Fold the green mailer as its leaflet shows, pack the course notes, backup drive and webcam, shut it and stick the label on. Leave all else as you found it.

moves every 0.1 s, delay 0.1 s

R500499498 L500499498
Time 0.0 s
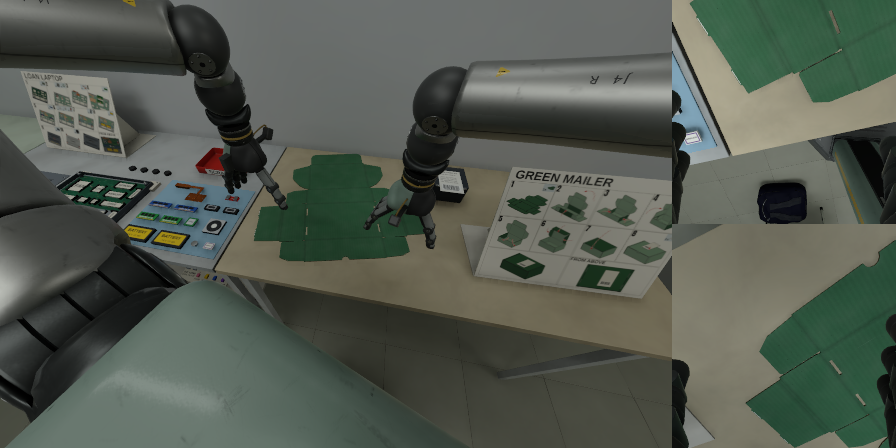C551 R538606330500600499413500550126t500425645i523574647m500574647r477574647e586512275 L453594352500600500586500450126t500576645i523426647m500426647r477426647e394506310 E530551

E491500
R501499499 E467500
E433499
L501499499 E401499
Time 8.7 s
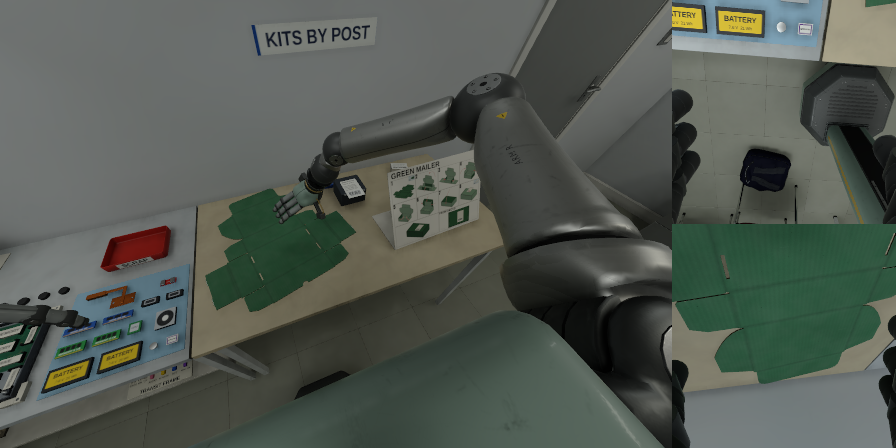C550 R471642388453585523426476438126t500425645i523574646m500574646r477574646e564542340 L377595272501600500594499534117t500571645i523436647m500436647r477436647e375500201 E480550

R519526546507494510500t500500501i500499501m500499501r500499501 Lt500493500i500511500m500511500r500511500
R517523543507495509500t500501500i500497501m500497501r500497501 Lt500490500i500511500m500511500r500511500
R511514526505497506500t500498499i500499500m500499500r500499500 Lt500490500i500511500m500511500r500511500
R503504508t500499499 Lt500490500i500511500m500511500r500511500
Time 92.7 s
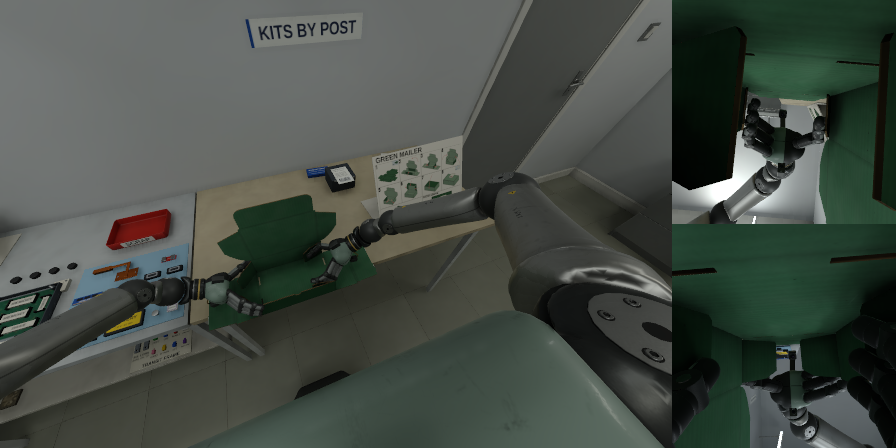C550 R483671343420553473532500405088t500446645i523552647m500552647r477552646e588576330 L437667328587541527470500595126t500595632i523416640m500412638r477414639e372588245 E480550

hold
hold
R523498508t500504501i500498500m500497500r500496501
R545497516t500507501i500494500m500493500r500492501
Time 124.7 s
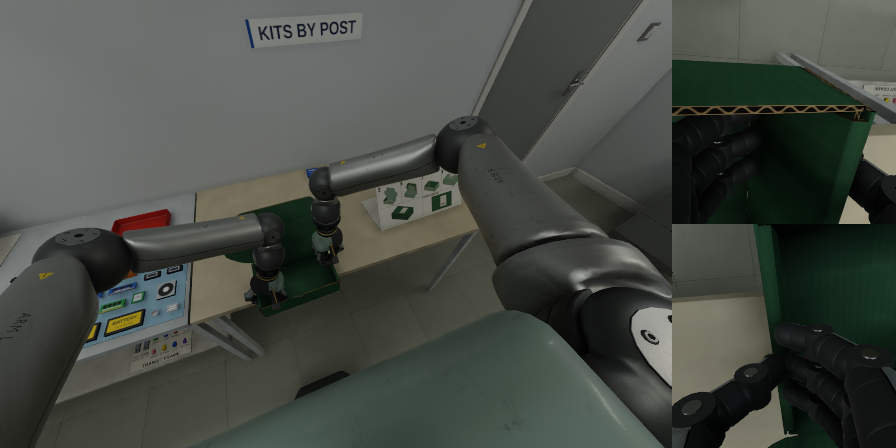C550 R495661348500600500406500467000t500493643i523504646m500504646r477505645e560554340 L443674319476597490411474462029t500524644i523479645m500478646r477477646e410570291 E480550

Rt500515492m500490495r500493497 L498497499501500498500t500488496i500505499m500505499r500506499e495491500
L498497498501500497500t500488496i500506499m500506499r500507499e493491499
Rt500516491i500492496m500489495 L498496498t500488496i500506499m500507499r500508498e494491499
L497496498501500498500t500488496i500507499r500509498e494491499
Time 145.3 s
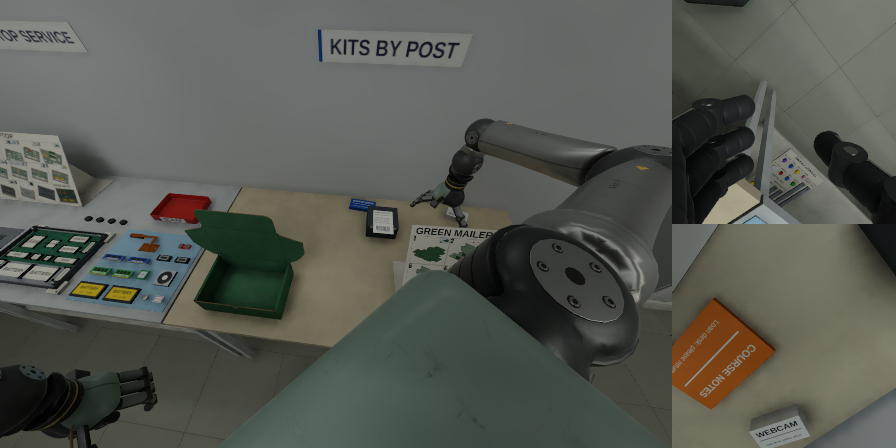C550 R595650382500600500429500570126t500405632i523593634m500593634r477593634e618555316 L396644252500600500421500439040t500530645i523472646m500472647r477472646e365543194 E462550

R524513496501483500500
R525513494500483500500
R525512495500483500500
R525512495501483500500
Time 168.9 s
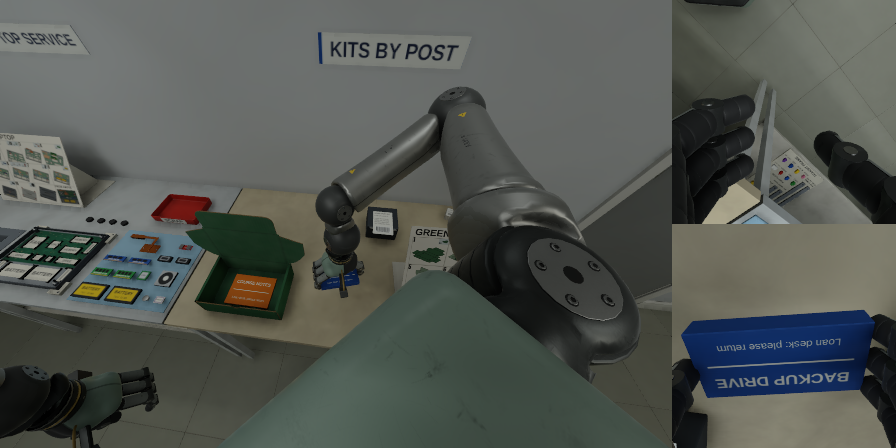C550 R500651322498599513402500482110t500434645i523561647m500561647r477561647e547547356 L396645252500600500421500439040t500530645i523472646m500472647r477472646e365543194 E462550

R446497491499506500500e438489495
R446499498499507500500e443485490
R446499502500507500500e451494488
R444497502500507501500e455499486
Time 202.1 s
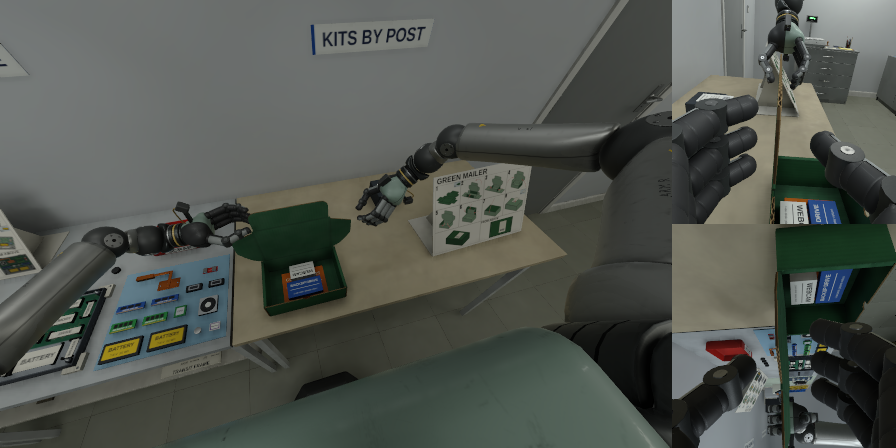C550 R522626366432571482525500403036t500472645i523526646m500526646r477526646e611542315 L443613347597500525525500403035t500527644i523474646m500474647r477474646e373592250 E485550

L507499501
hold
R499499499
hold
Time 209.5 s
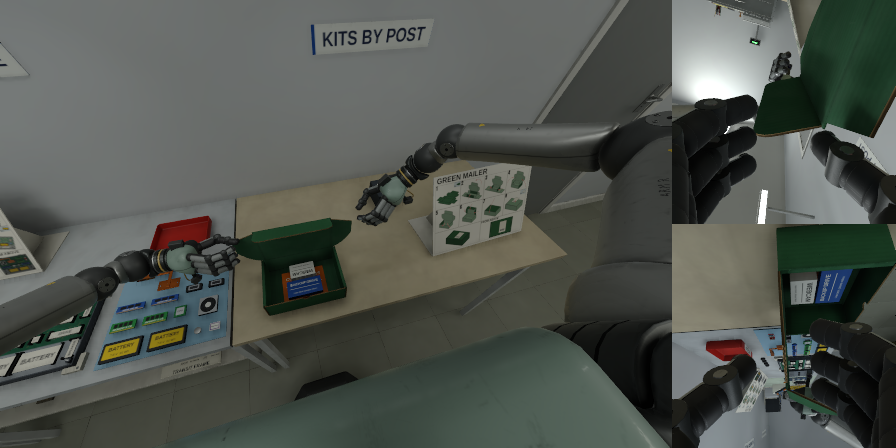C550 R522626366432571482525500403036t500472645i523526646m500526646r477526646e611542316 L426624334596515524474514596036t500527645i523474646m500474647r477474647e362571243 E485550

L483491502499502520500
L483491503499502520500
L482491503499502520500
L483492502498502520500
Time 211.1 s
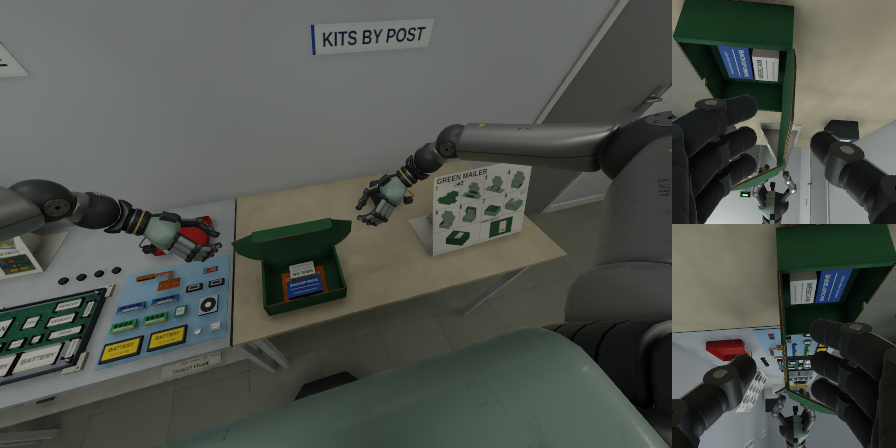C550 R521627366432571482525500403036t500472645i523526646m500526646r477526646e610542317 L417625340569571518475500597036t500527645i523474646m500474647r477474647e363543255 E485550

R471532492e482515514 L532531512e513512529
R472528493e482515513 L530529509e511514524
R484516495e488511508 L518517502
R495503496e496505503 L506504498
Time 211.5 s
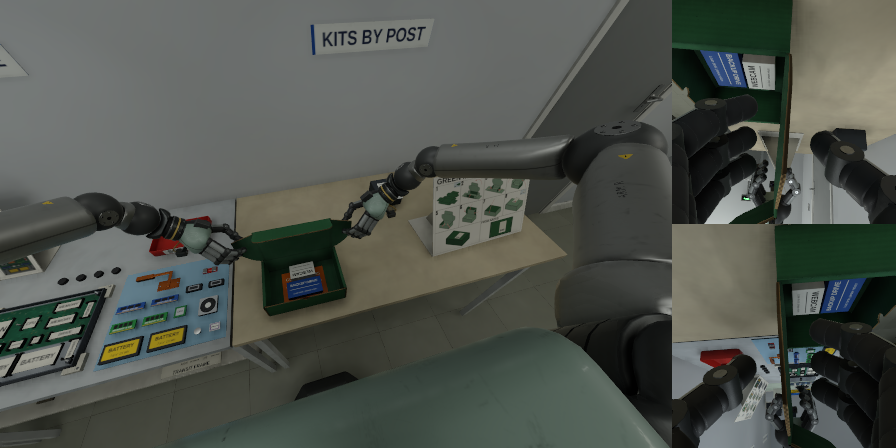C550 R510640362432571482524499403036t500472645i523526646m500526646r477526646e604548320 L428637344569571516476500597036t500527645i523474646m500474647r477474647e368548262 E485550

Re498500501
hold
hold
L500499501
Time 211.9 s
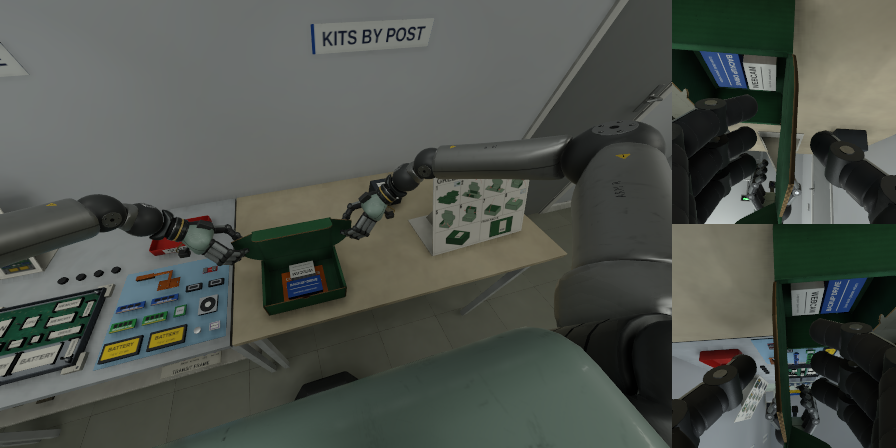C550 R510639362432571483524500403036t500472645i523526646m500526646r477526646e604547321 L428636344568571517476500597036t500527645i523474646m500474647r477474647e367548263 E485550

hold
L500500499
L500500499
hold
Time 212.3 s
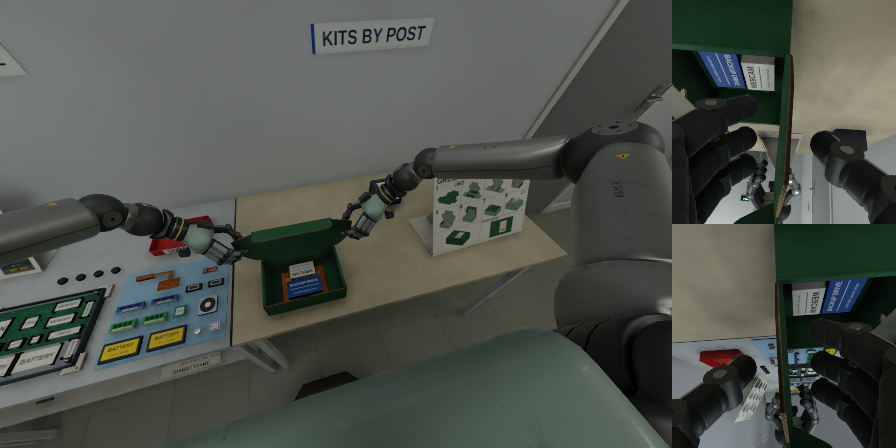C550 R510639362432571483524500403036t500472645i523526646m500526646r477526646e604547321 L428637344569571517476500597036t500527645i523474646m500474647r477474647e368548263 E485550

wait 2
Rt500505499i500497500m500497500r500497500 Lt500496500i500503500m500504500r500503500
Rt500506499i500495500m500496500r500496500 Lt500495500i500505500m500505500r500505500
Rm500496500r500496500 Lt500495500m500505500r500505500
Rt500505500i500495500m500496500r500496500 Lt500495500i500505500m500505500r500505500
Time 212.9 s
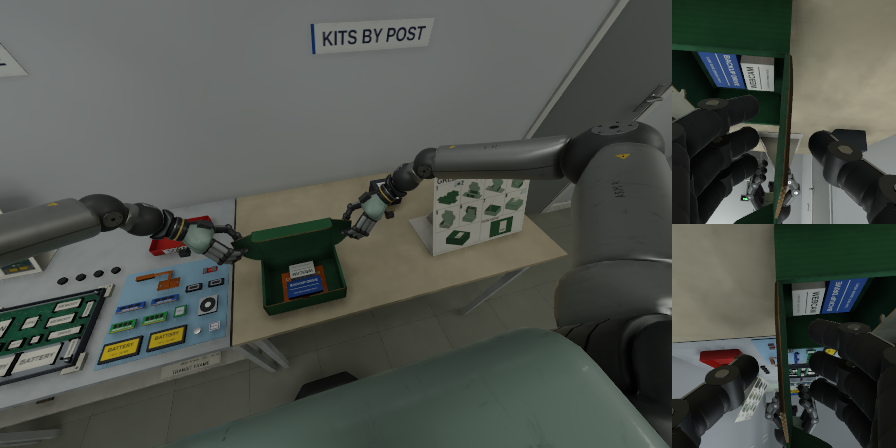C550 R510639362432571483524500403030t500476645i523523647m500523646r477523646e604547321 L428637344569571517476500597029t500524645i523477646m500477647r477477647e368548263 E485550

Rt500504500i500495500m500496500r500496500 Lt500495500i500505500m500505500r500505500
Rt500504500i500495500m500496500r500496500 Lt500495500m500505500r500505500
Rt500504500i500495500m500496500r500496500 Lt500495500i500505500m500505500r500505500
Rt500504500i500495500m500496500r500496500 Lt500495500i500505500m500505500r500505500
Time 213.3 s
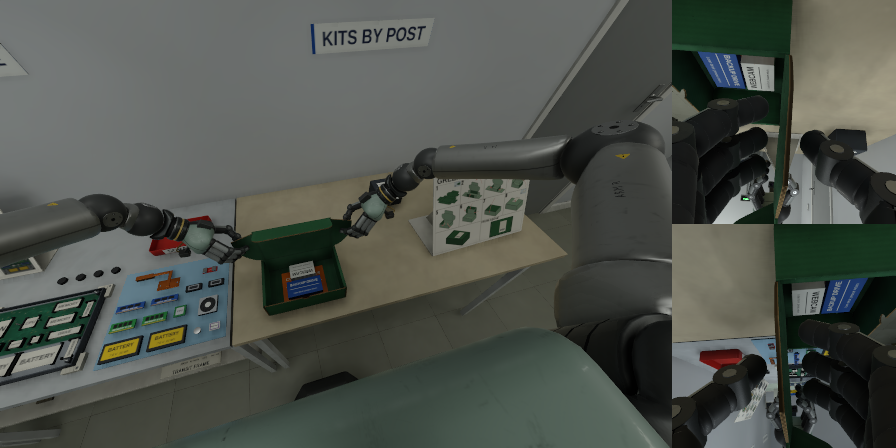C550 R510639362432571483524500403020t500481645i523517647m500518646r477518646e604547321 L428637344569571517476500597017t500518645i523483646m500483647r477483647e368548263 E485550

Rt500504500i500495500m500496500r500496500 Lt500495500m500505500r500505500
Rt500504500i500495500m500496500r500496500 Lt500495500i500505500m500505500r500505500
Rt500504500i500495500m500496500r500496500 Lt500495500i500505500m500505500r500505500
Rt500504500i500495500m500496500r500496500 Lt500495500i500505500m500505500r500505500
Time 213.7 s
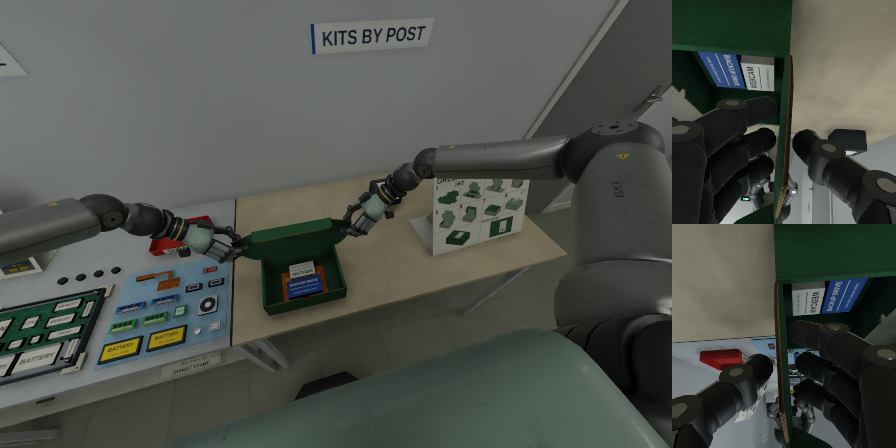C550 R510639362432571483524500403013t500484645i523512647m500514646r477514646e604547321 L428637344569571517476500597008t500514645i523487646m500488647r477488647e368548263 E485550

Rt500504500i500495500m500496500r500496500 Lt500495500i500505500m500506500r500505500
Rt500504500i500495500m500496500r500496500 Lt500495500i500505500m500506500r500505500
Rt500504500i500496500m500496500r500496500 Lt500500499i500505500m500502500r500501500
Rt500499500m500496500r500496500 Lt500496498i500501499m500503498r500502498
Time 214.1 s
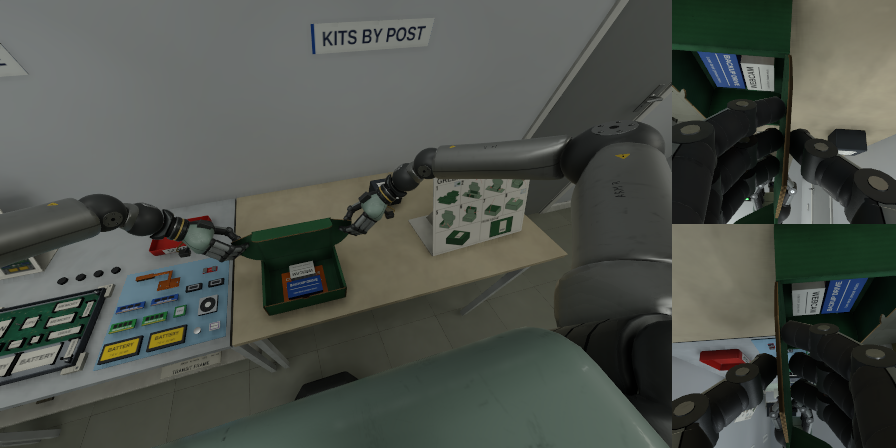C550 R510639362432571483524500403004t500488645i523506647m500509646r477509646e604547321 L428637344569571517476500597000t500510646i523493647m500493648r477492647e368548263 E485550

Ri500500499m500496500r500496500 Lt500490495i500503498m500505497r500505497
Rt500501499i500498499m500501500r500501500 Lt500484492i500505497m500508496r500508496
Rt500508497i500496498m500499499r500498499 Lt500484492i500506497r500508497
Rt500514495i500493498m500496498r500496498 Lm500508496
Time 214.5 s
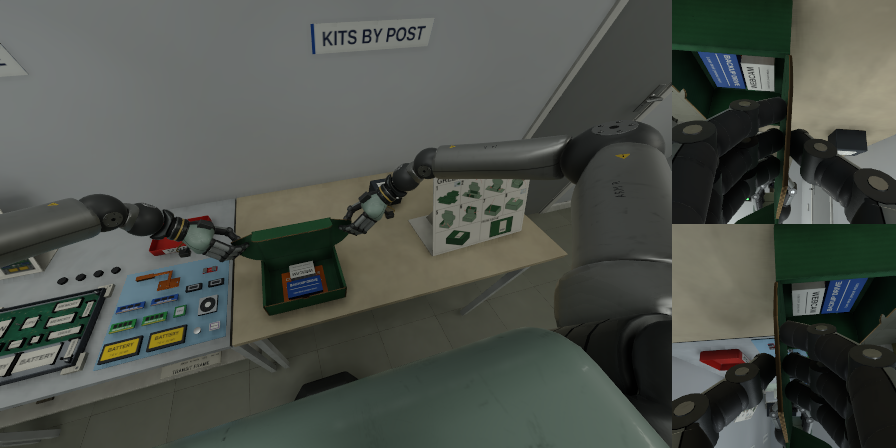C550 R510639362432571483524500403002t500488645i523506647m500507646r477507646e604547321 L428637344569571517476500597000t500509644i523493646m500493647r477493646e368549263 E485550

Rt500517493i500491497m500493497r500493497
Rt500515493i500490496
Lt500486493
Ri500489495
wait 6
R500500497500504500500 L501498497500496500500
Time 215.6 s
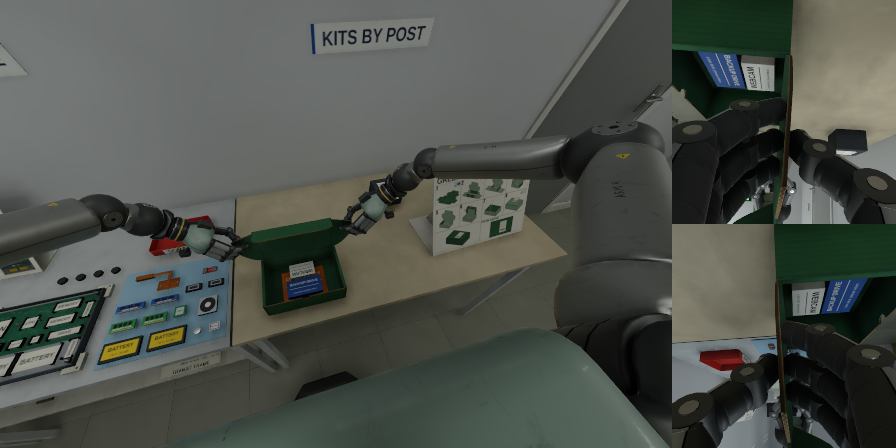C550 R510639362432571483524500403000t500490644i523506647m500506646r477506646e604547321 L428637344569571517476500597000t500509644i523493646m500493646r477493646e368549263 E485550

R501500493500511500500 L502498492500489500500
R501499489501517501500 L503498489500483500500
R501499487501518501500 L504498488500482500500
R500499487500518500500i500491496r500492496 L506498489501482500500
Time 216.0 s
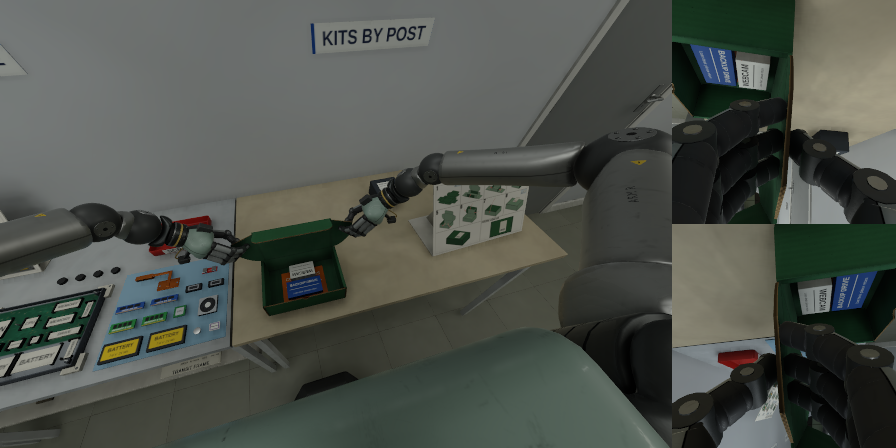C550 R510639360429571496506500400000t500490644i523505647m500506646r477507646e613550315 L429637341564571528459500591000t500509644i523494646m500493646r477492646e363551253 E485550

R499500489500518500500 L506499490501482500500
R497500489500518500500 L507499491500482500500
R496499488500518500500 L509499491500482500500
R495500487500518501500e505503495 L511498492500482500500e498501494
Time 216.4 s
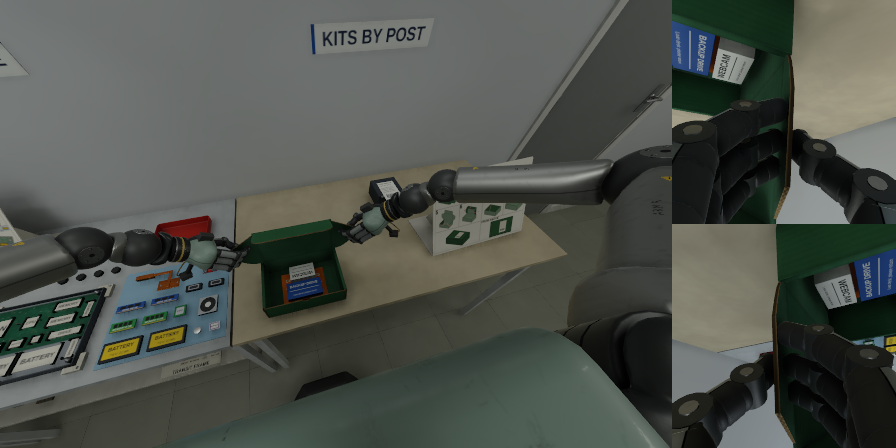C550 R510639356431571514480500402000t500490644i523504646m500506645r477507646e619552310 L431637338554571545437500577000t500509644i523494646m500493646r477493646e360553245 E485550

R493500487500518501500 L512498492500482499500
R491500487500518500500 L514498493501482499500
R490500488500518500500 L514499494501482500500
R489500489500518500500r500494498 L515498496501482500500
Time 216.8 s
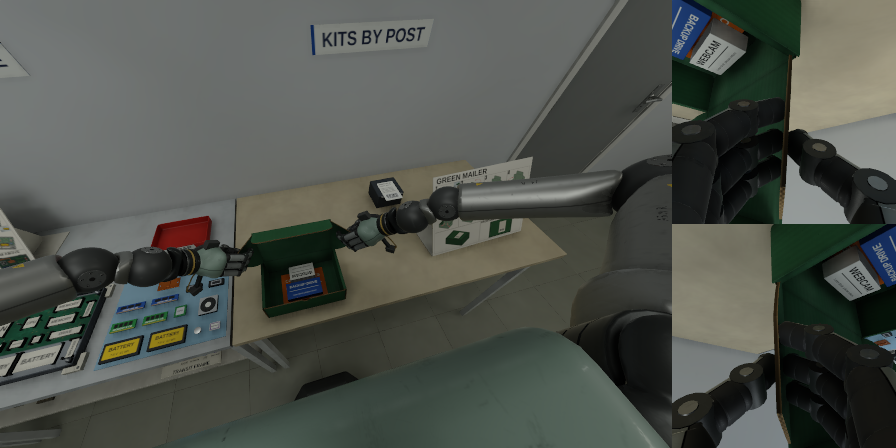C550 R508639352439571535450500413000t500490644i523505647m500506645r477505645e619554309 L435637335538571560416500554000t500509644i523492646m500493646r477495646e359555244 E485550

R488500490500517501500 L516499496500483500500
R487499491500517501500 L516499497500483500500i500509496r500504498
R486500492500517500500 L517498499501483500500
R485500493501517500500i500489495r500497498e466502525 L518498500501483500500i500512495m500508497r500501499
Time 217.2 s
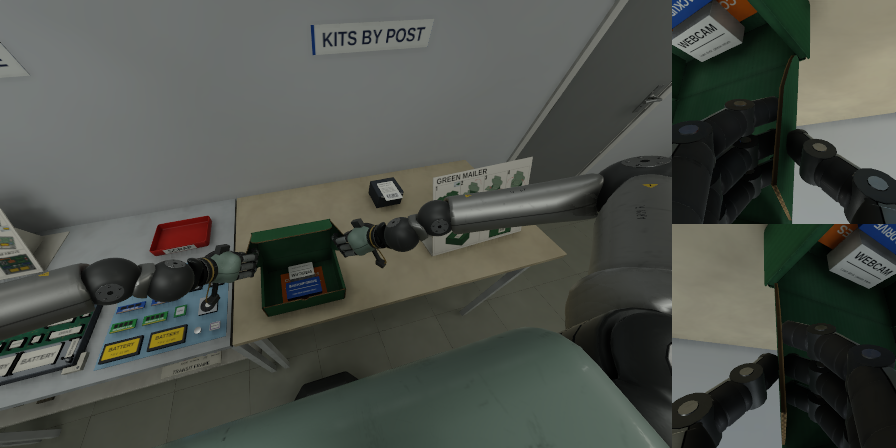C550 R504639349448571548431499427000t500490644i523507647m500506645r477504645e613557315 L439638335523571567405500532000t500509644i523490647m500494646r477497645e362558251 E485550

R483500493501518500500e458502530 L519499501500483500500e521501544
R485499496501514500500i500486494r500499500 L516499502500487500500e520500540
L510498502501495500500m500506497r500503499e512500520
Ri500484493m500496498r500499500
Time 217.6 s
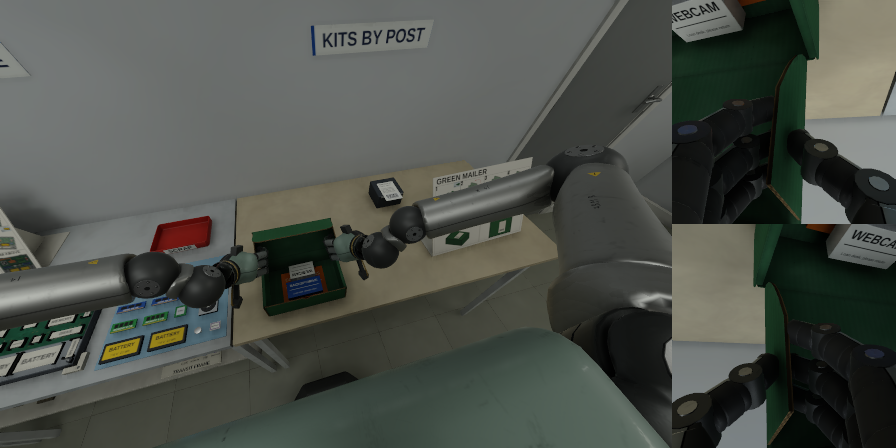C550 R500639347461570559416499445000t500489645i523510648m500505645r477502644e601557323 L444638335507571570400501509000t500510645i523489648m500494646r477498644e369558263 E485550

R498500497
hold
R499500498500496499500t500508497i500491497m500498499 L503500499499504501500t500492497i500507498m500503499r500501500
R501500499500493499500t500501500i500499500m500500501r500501500 L500500499499507501500t500501500i500501500m500500501r500499500
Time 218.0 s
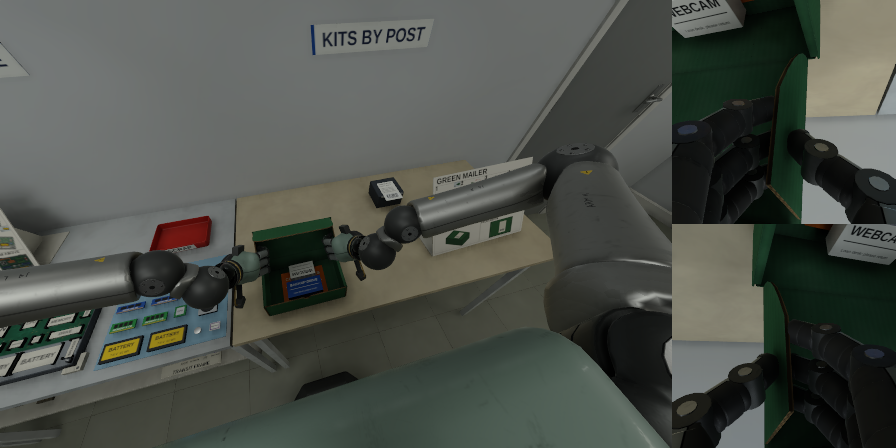C550 R500639347461570559416499445000t500489645i523510648m500505645r477501644e601557323 L444637335507571571400500510000t500510645i523489648m500494646r477499644e368558263 E485550

R504500499500490499500t500499500i500501500m500501500 L497499499500510501500i500499500m500499500
R505500500500489499500r500502501 L496499498500511500500
R512492496500487500500t500500499i500501499m500501499 L491492491500513500500t500500499i500499499m500499499r500498500
R524478489500484500500t500499499m500502499r500502500 L483478479500516500500i500499499m500498500r500498500
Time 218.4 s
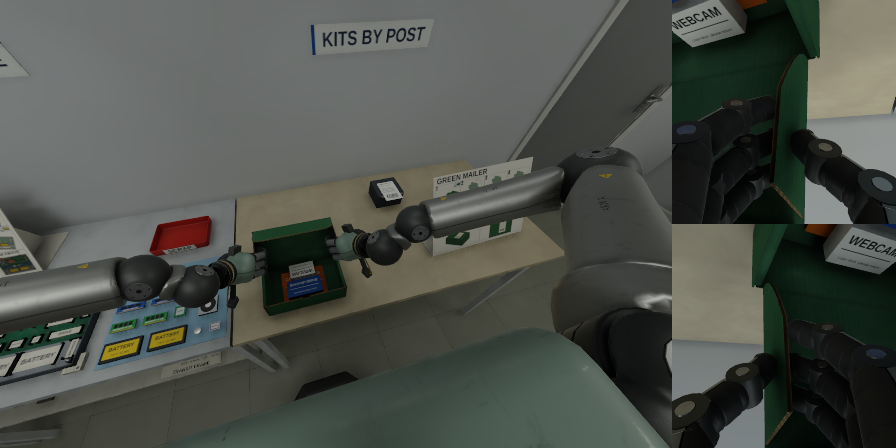C550 R503638347452571552426500432003t500486645i523511648m500507645r477503644e610556316 L442636333518571568403500526003t500513645i523487648m500493647r477498644e363557253 E485550

R530473486501482501500t500496499i500505499m500506500r500506500 L479473474501518500500t500504499i500496499m500494500r500494500
R529479489501481502500t500491500i500509499m500510501r500513501 L478479477502519499500t500508499i500493499m500489500r500488501
R526489497502481503500t500487500i500511499m500513501r500516502 L478490485502519498500t500512500i500491500m500487500r500484502
R524495505502481504500t500487500i500511499m500514501r500517502 L476497493503519498500t500512500i500490500m500487500r500483502
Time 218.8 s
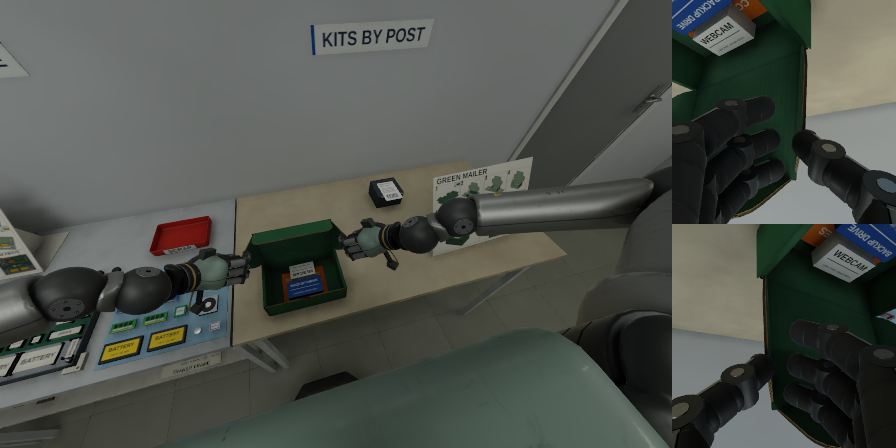C550 R513630343440569540445500417014t500482645i523516647m500513646r477511645e629553298 L434628325535569564412500548014t500517644i523483647m500486646r477490645e356553229 E485550

R522499507502482505500t500488500i500511499m500513500r500515501 L476500496503518497500t500512500i500489500m500487500r500484501
R522499507502482505500t500493500i500508500m500510501 L477500496503518497500t500508500i500493500r500489501
R521499505501481504500t500497500r500506500 L480499495503519497500
R517499506501481504500 L483500497503518496500
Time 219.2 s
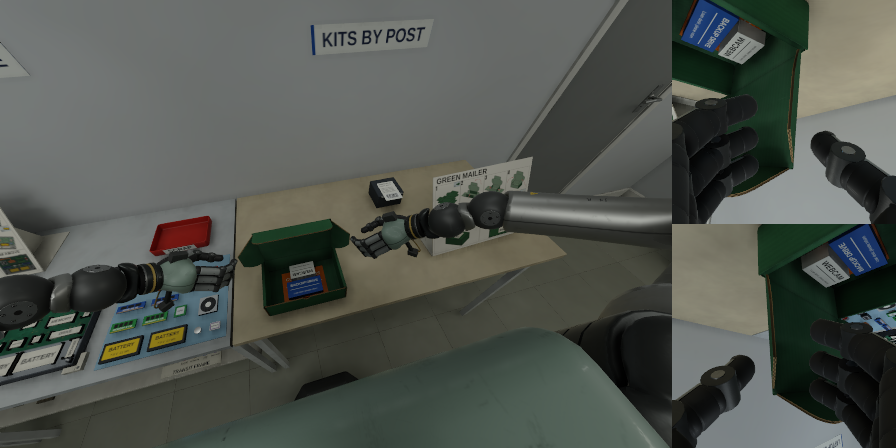C550 R523629346427564524469500405041t500469645i523528646m500527647r477527646e634553288 L425627323554564555429500570039t500529645i523472647m500472646r477473646e356553219 E485550

R512501509501482505500m500501500e495496512 L486502503503518495500
R505504512500482506500 L490503509502518495500e500498527
R500504514499482506500 L494504512502518495500e502498534
R499504514499482505500 L495504513502518495500e503498539
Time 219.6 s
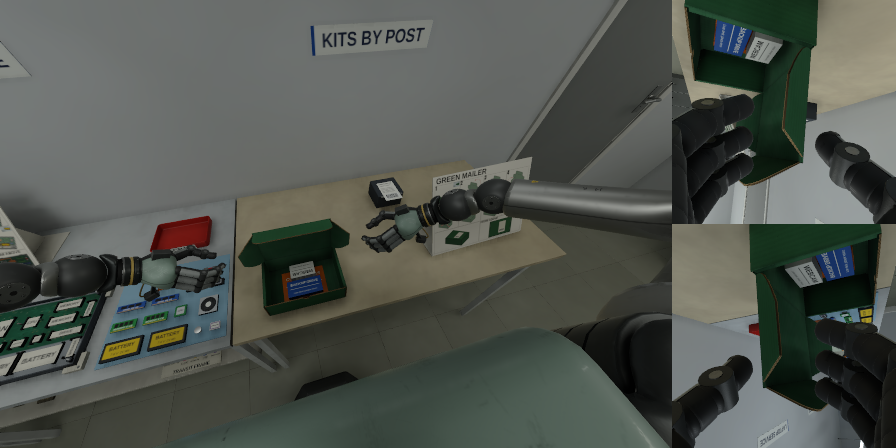C550 R527630350418557502496499400042t500469645i523529647m500529647r477529646e630552296 L419628325571558540450501587042t500531645i523472647m500471646r477472647e356553229 E485550

R499503513500482505500 L496505512502518494500
R499503512500482506500 L496503512502518494500
R499504512499483506500 L497504511502518495500
R498504512499482505500 L497504512502518495500
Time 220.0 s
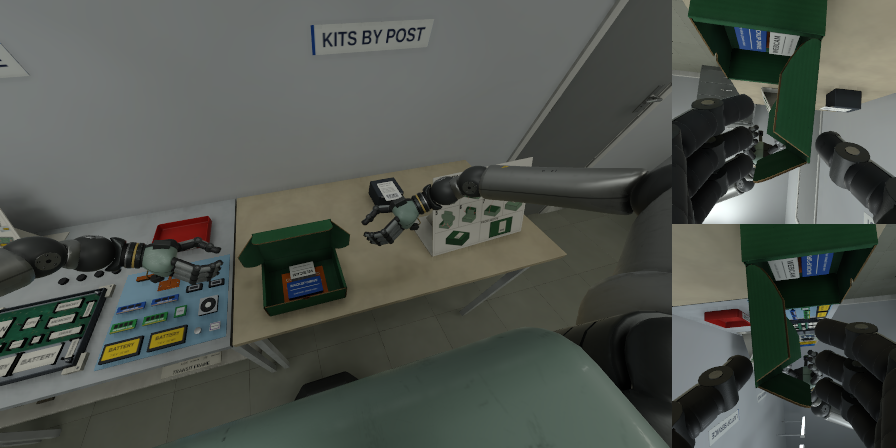C550 R526632356416549477526499404042t500469645i523529647m500529647r477529646e619552309 L417630330585549518479501598042t500531645i523472647m500471646r477472647e360553246 E485550

R495504511499482505500 L500505513501518494500
R490503510498482505500 L505505513500517494500
R486505508497482505500 L509505513500517494500
R484505507497482505500 L511505513499518494500
